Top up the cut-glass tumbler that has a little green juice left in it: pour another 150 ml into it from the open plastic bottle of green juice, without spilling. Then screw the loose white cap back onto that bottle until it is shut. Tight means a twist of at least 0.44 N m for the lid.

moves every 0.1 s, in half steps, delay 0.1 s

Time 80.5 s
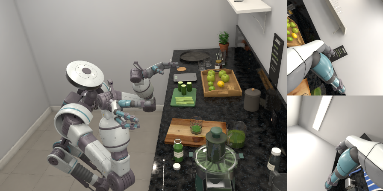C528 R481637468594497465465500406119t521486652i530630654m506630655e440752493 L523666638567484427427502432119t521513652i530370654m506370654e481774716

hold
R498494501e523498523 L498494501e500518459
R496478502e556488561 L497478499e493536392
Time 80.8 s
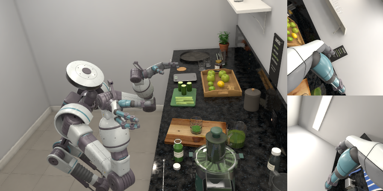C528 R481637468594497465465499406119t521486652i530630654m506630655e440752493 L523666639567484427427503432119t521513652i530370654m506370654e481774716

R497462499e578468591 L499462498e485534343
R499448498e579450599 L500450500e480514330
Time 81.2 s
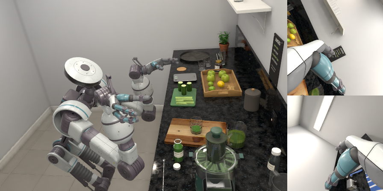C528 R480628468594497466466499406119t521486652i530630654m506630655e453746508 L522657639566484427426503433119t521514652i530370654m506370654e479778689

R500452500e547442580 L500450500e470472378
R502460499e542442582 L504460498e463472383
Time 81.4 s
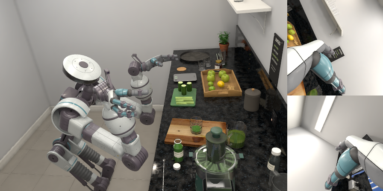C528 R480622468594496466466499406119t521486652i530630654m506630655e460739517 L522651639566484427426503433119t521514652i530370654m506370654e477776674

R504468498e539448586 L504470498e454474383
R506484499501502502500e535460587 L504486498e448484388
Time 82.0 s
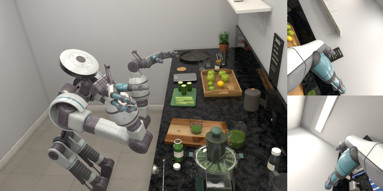C528 R481617468594497465465499406119t521486652i530630654m506630655e469728538 L523646639567484427427503432119t521514652i530370654m506370654e466771646

hold
R496496502 L497504497t500497501i500503501m500504500e500506515
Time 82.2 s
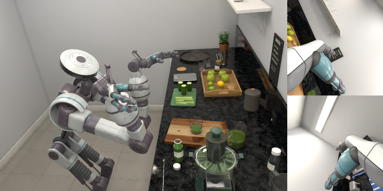C528 R481617468594497465465499406119t521486652i530630654m506630655e469728538 L523646638567484427427503432119t521514652i530370654m506370654e466770646

R496494500496502502500e487508475 L497514488501500502500t500493501i500507501m500507500e500516541
R493490499490508507500e478512459 L498532475503502503500t500490501i500510501m500510500e496532567
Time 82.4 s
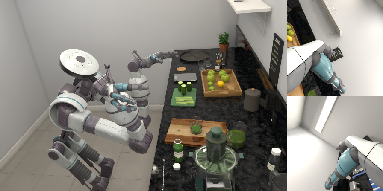C528 R481616468594497465465499406119t521486652i530630654m506630655e469728538 L523647638567484427427503432119t521512652i530372654m506372654e466771647

R488484497483514512500 L496552456503504503500t500490500i500510500m500510500e487544586
R484478498478516514500 L495570443506506504500t500496500i500503500m500505500e480552602
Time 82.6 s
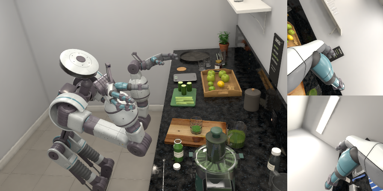C528 R480615467592498462462494408119t521486652i530630654m506630655e467729533 L522651635566486427426503433104t522504653i530380655m506379654e466773654

R482472499474518515500 L494582435507506506500t500496500i500504500m500505500e480544617
R480470498474522515500 L494586431507508506500t500495501i500502500m500502500e484532626
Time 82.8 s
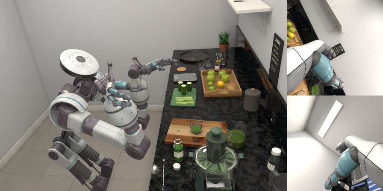C528 R478613467590500456457484411119t521486652i530630654m506630655e465730529 L522658629566489425425503434099t522501653i530383655m506382654e464779663

R480470498472522516500 L494588429507508506500t500484501i500509501m500505500e490518628
R481472497472522516500 L494590429509508507500t500499500i500501500m500501500e491508612
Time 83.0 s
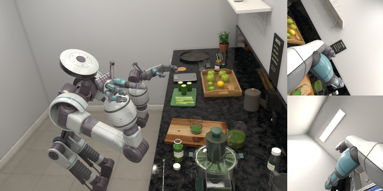C528 R476610466586500449451473417119t521486652i530630654m506630655e462731524 L521667621564491424424502435092t522498654i530385655m506385654e462783676

R482474499472522516500 L494590429509508507500t500497500i500503500m500503500e478518566
R481474502475522517500 L494592429509508507500t500507499i500497499m500499500e463532520
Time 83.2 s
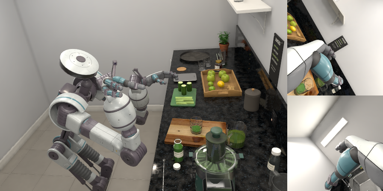C528 R474607466582500442447462424119t521486652i530630654m506630655e459732519 L520677614563495422422503437086t522493654i530388655m506386654e461784687

R480472504475522517500 L493590427508508508500e461534506
R482472508475522517500 L491588428507508506500e469526513
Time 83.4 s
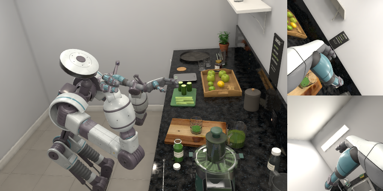C528 R471604466577500436444452433119t521486652i530630654m506630655e455733514 L519687607561499421421503439088t522496654i530387655m506386654e457787690

R483472512475524517500 L492588431507508506500e480516524
R484472513475524517500 L492590431509508507500e478516516
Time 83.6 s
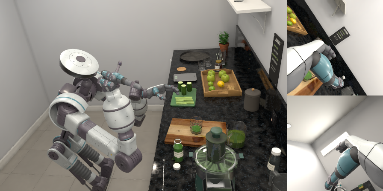C528 R469601466571499430442443442119t521486652i530630654m506630655e452733510 L518696599559502419419502441092t522498653i530386655m506386654e453790691

R483472512476524519500 L494588431509508507500e471520499
R483474512476524519500 L493590427507508506500e467526488
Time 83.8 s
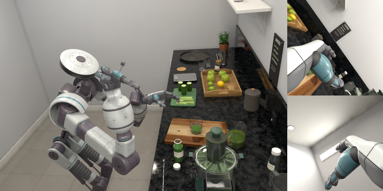C528 R467598468565497424441434453119t521486652i530630654m506630655e448733505 L517705592557506418418502443092t522498653i530386655m506386654e451791692

R483474512477524518500 L491590428507506506500e466526486
R487474516477524517500 L492590430507506506500e476518491
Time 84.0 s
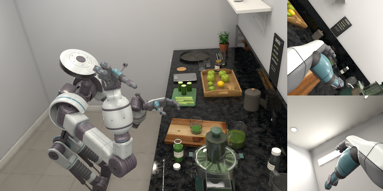C528 R465596468558494419442426464119t521486652i530630654m506630655e445732500 L516715584555508417416502445092t522498653i530386655m506386654e448794691

R487472521477526517500 L492586431507506506500e501498508
R491476524477526518500 L492592431508508508500e505498507
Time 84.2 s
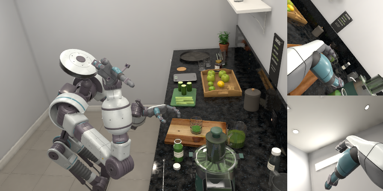C528 R463593470551491414444421476119t521486652i530630654m506630655e441731496 L516724577553512416415502447092t522498653i530386655m506386654e445796690

R489474524477526518500 L494588431508508508500e493504490
R491478525477526518500 L493586433508506508500e480514478
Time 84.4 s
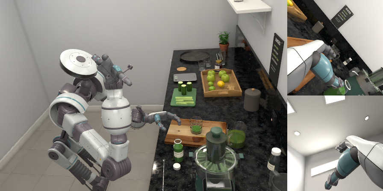C528 R462590472543487411448415487119t521486652i530630654m506630655e438730493 L515734570550515415414501449092t522498653i530386655m506386654e445796691

R489476524478528516500 L492574440507506506500e482512477
R491478524480526515500 L494558455506506504500e488510483
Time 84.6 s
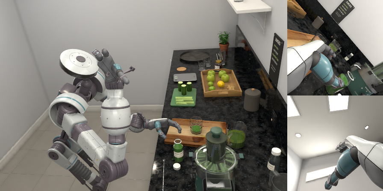C528 R461587475535482408453412499119t521486652i530630654m506630655e434728489 L514742563549518414413500451092t522498653i530386655m506386654e443797688

R492480523482522514500 L497540468e493506488
R494484516485516511500 L499520483
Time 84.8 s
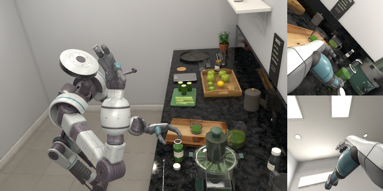C528 R459585477527478406458410509119t521486652i530630654m506630655e431727486 L513748559547520414412500452092t522498653i530386655m506386654e442799686

R493488509488512507500
R498496505493506505500
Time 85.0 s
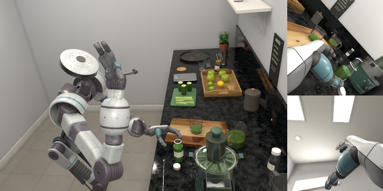C528 R458583479523474406462409516119t521486652i530630654m506630655e429725484 L513750557547520414412500452092t522498653i530386655m506386654e441799686

L501500502
hold
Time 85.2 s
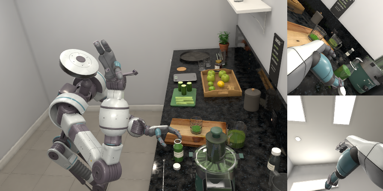C528 R458583479521473406464409519119t521486652i530630654m506630655e427725483 L513750557546520414412500453092t522498653i530386655m506386654e441799686

hold
L499500498t500499500i500501500
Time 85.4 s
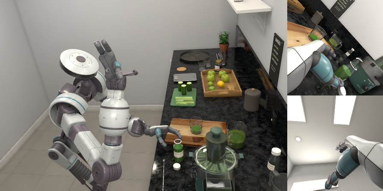C528 R458583479521473406464409518119t521486652i530630654m506630655e427725482 L513750557546520414412500453092t522498653i530386655m506386654e441799686

R499496503498502501500t500503501i500497501m500496500 L503504488t500496500i500504500m500504500
R499494509495508504500t500507501i500493501m500493500 L509508475503500501500t500495500i500505500m500505500
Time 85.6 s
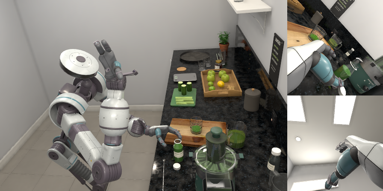C528 R458583479521473406464409519119t521486652i530630654m506630654e427725482 L513750557546520414412500453091t522498653i530386655m506386654e441799686

R502492519491516508500t500510501i500490501m500490500 L518512455t500495500i500505500m500505500e510494463
R503490527485520511500t500510500i500490500m500490500 L526516439t500495500i500505500m500505500e514490451
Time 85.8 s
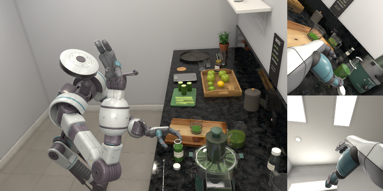C528 R458582481519471406466408522112t522492653i530623655m506625654e427725482 L514751554546521414412500453084t522494653i530390655m506390654e441799683

R502486534481526512500t500510500i500491500m500489500 L533518429t500495500i500505500m500505500e515488444
R500484537480530513500t500510500i500491500m500489500 L536518430t499495500i500505500m500505500e514486442
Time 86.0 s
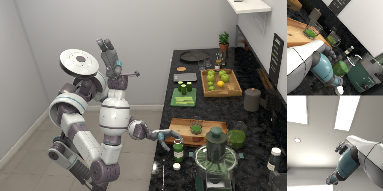C528 R458580484512466407472409530098t522499653i530617655m506618654e425724481 L517753547546521414412500453078t522491653i530393654m506393654e443798678

R501482539478530516500t500511500i500490500m500489500 L536518432t499496500i500505500m500505500e512486443
R502482540477530517500t500511500i500490500m500490500 L534516438t500496500i500505500m500505500e512484447
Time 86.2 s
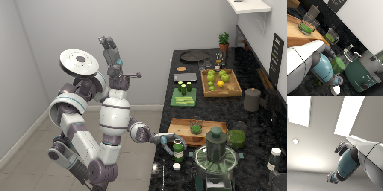C528 R458578488504460408481410539085t522505653i530611655m506610654e423722479 L521755540546522414412500453072t521488653i530396654m506396654e444796672

R500484541478530516500t500501500i500501500m500499500 L525512452t500496500i500505500m500505500e509488459
R503486542478530514500t500505500i500498500m500498500 L515506470t500496500i500505500m500505500e506492473
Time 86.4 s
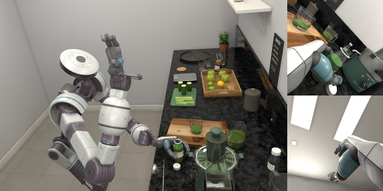C528 R457576492497453412491413548072t522512653i530604655m506604654e420720477 L524756533546521414412500453066t521486653i530400654m506399654e445795667

R506488545478532514500t500501500i500497500m500497500 L507504486t500496500i500505500m500505500
R510492548477532512500t500504500i500497500m500495500 L502500495t500496500i500505500m500505500
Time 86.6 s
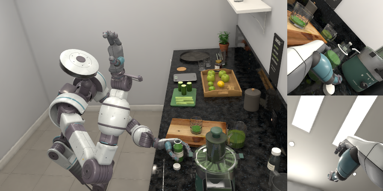C528 R458574497490446417501416554072t522512653i530605655m506605654e418717475 L526757531546522414412500453061t521484653i530403655m506402655e446794664

R512494549477532512500t500503500i500496500e476482484 Lt500496500i500505500m500505500
R512496549477532512500t500504500i500498500m500499500e476480484 Lt500496500i500505500m500505500
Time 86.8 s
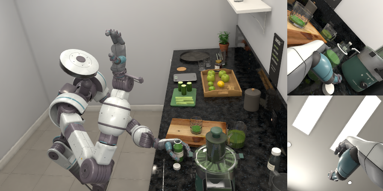C528 R458573502483439423511421560068t522514653i530603655m506601655e416716474 L526757531546522414412500453055t521481653i530406655m506405654e446794663

R511496547477532512500t499500500i500500499m500499500e479482487 Lt500496500i500505500m500505500
R514498548477530512500t500501500i500499500e479484487 Lt500496500i500505500m500505500
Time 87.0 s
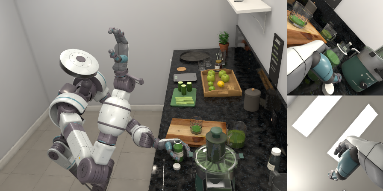C528 R459573508477432430521427565065t522516653i530601655m506601655e414714472 L526757531546522414412500453049t521479653i530409655m506409654e446794663

R515496550476530510500t500499500e479480487 Lt500496500i500505500m500505500
R515500550476532510500t501500500 Lt500496500i500505500m500505500
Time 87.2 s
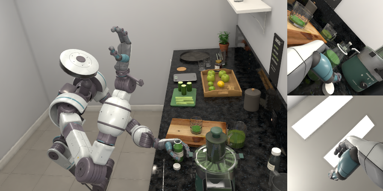C528 R461572513473426439531433567065t521516653i530601655m506600655e412712471 L526757531546522414412500453044t521477653i530413655m506412654e446794663

R519504549475532508500t500499500i500499500 Lt500496500i500505500m500505500
R521508550475532508500t499500500 Lt500495500i500505500m500505500
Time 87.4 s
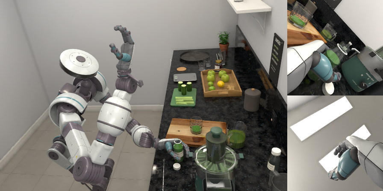C528 R462572519469420449542440568064t522516653i530601655m506600655e410710470 L526757531546522414412500453038t521474653i529416655m506415655e446794663

R526512552475532507500t499500500 Lt500495500i500505500m500505500
R527514554475530507500e485486491 Lt500495500i500505500m500505500
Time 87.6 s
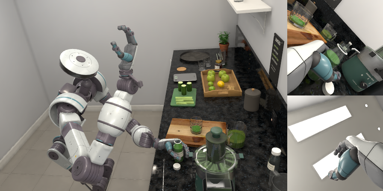C528 R464573524466415460551447568064t521515653i530600655m506600655e409709469 L526757531546522414412500453032t522471653i529419655m506418655e446794663

R529516553475530507500 Lt500495500i500505500m500505500
R526514552475532507500t501500500 Lt500495500i500499500m500505500
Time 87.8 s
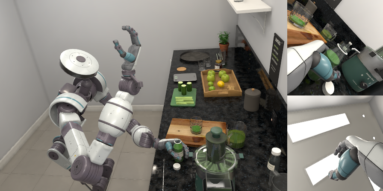C528 R467574531464411472559455567064t521515653i530600655m506600655e408708469 L526757531546522414412500453026t522468653i529422655m506422655e446794663

R528516551475532507500 Lt500499500m500505500
R529520548475530507500 Lt500501500m500505500
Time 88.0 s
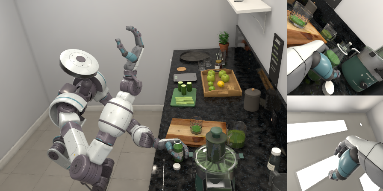C528 R470575537463409484568462563064t521515653i530600655m506600655e408707468 L526757531546522414412500453022t522466653i529422655m506425655e446794663

R532526549472530505500 Lm500505500
R534530549472530505500e486486493 Lm500505500
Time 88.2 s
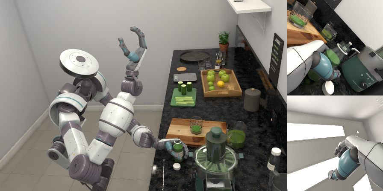C528 R473578542464407496575469558064t522516653i530600655m506600655e407706468 L526757531546521414412500453022t522467653i530420655m506428655e446794663

R536534548471530504500 Lm499505500
R535536546469528504500 Lm499505500
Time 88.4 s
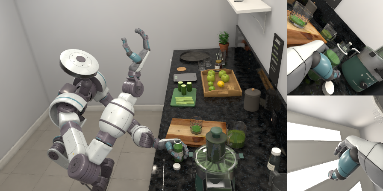C528 R477581548466406509581476553064t522516653i530600655m506600655e406705468 L526757531546522414412500453021t521467653i530420655m506431655e446794663

R537538545469528504500 Lt500493499i500504499m500501499
R537538545471528504500 Lt501488497i500507498m501501498
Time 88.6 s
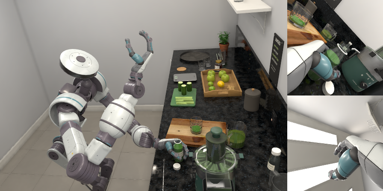C528 R481585553469408523587482547064t522516653i530600655m506600655e405704467 L526757531546522414412500453019t521467653i530420655m505434655e446794663

R533534542473526503500 Lt501485497i500509498m501502498
R529530538475522502500 Li500507498m500502499
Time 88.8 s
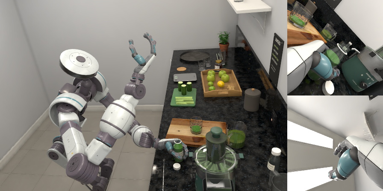C528 R485589559472410535591487539064t522516653i530600655m506600655e405704467 L526757531546522414412500453011t522461652i530424653m506434653e446794663

R520520526481516502500 Li500506498
R514514518487510501500 Lm500501500
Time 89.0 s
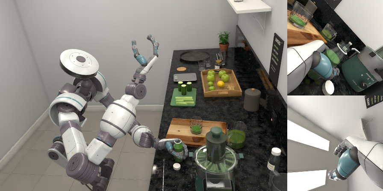C528 R488592563476414544594491533064t522516653i530600655m506600655e405703467 L526757531546522414412500453007t522458652i530426653m506436653e446794663

R506506508e497492499
R502502504498502501500 Lt501492498i500504500
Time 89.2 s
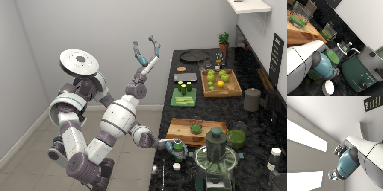C528 R489593564477415548595492531064t522516653i530600655m506600655e405703467 L526757531546522414412500453007t521459652i530427652m506436653e446794663

hold
hold
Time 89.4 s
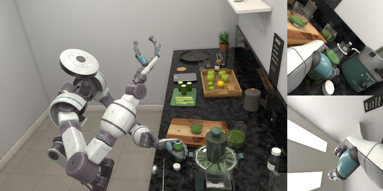C528 R489593565478415548595492531064t522516653i530600655m506600655e405702467 L526757531546521414412500453007t521458652i530426653m506436653e446794663

R505506502498502501500 L500492500
R511516506492506501500 L502480504
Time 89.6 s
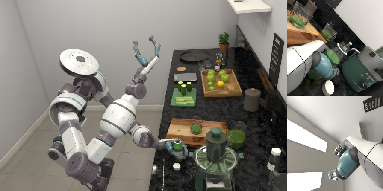C528 R489593565478415548595492531064t522516653i530600655m506600655e405702467 L526757531546522414412500453007t521458652i530426653m506437653e446794663

R521532513485512500500 L502466514502500499500
R527542517478516499500 L502458530504498498500e521490513
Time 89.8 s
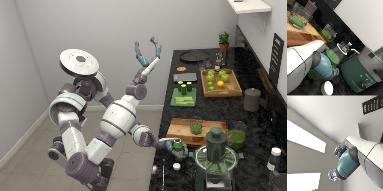C528 R491595566480417552596494528064t522516653i530600655m506600655e405702467 L526755531546521414412500453007t521458652i530426653m506437653e446793663

R534552524472518501500 L504454550506496499500e525488528
R538558527468522503500 L506454569508496499500e525488544
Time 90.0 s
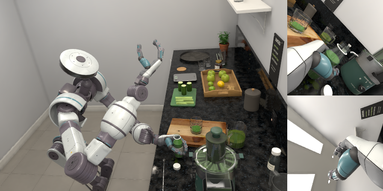C528 R494601568483422560597496523064t522516653i530600655m506600655e404702466 L526750535547522415412501452007t521458652i530426653m506437653e448793664

R539562531466524502500 L507458588512496497500e524490561
R540564533464522502500 L506470602516496497500e521492576
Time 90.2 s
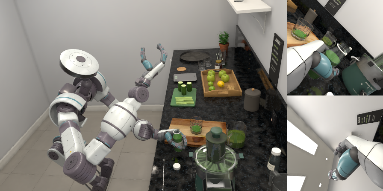C528 R498607571489429569599499515064t522516653i530600655m506600655e402701466 L527746542549525416413503451007t521458652i530426653m506437653e450791668

R540562528464522502500 L507478608519496498500e519490585
R539564525464522502500 L507480612518496497500e518486592
